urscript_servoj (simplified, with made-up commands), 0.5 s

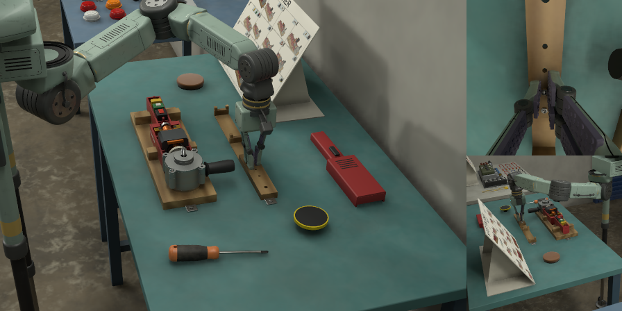R joints -35 106 86 106 74 89 18, 673 -164 33, 0 0 -100, -100 0 0, 8. Torso joints 619. Base. Camera 178 -1494 974, 26 79 -55, 95 -30 3
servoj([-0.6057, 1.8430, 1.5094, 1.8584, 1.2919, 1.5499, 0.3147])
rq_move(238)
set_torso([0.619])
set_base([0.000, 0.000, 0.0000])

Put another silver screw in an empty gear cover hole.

servoj([-0.6074, 1.8982, 1.4575, 1.8439, 1.2259, 1.5848, 0.2170])
rq_move(255)
